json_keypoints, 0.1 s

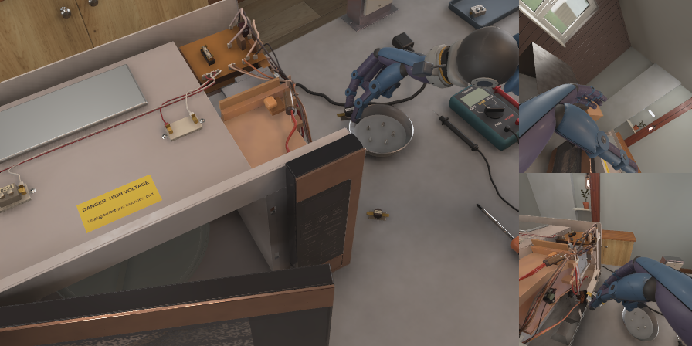R 712 -626 259, 46 46 -76, 73 -68 3, 4, tips 16 26 144, 15 55 142, 6 36 73, -9 34 61. L 655 46 637, 65 -75 9, -76 -65 5, 116, tips 15 27 139, 23 -111 142, 6 -111 142, -11 -111 137. Camera 519 33 1037, 30 -50 -82, -90 -44 -6
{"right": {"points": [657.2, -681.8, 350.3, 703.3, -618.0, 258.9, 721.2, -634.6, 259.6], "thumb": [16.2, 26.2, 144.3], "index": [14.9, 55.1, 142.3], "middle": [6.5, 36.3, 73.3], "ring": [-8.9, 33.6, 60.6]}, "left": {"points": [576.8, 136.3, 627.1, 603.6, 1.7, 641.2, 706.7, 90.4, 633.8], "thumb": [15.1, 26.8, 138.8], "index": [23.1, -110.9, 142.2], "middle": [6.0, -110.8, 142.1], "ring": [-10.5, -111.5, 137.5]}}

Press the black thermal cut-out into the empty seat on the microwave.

{"right": {"points": [668.7, -675.3, 405.8, 714.7, -611.7, 314.5, 730.0, -624.5, 315.4], "thumb": [14.6, 29.5, 144.0], "index": [15.8, 50.0, 140.0], "middle": [7.1, 35.9, 70.6], "ring": [-8.9, 33.3, 60.8]}, "left": {"points": [576.8, 136.4, 626.9, 603.7, 1.8, 641.2, 706.8, 90.4, 633.7]}}
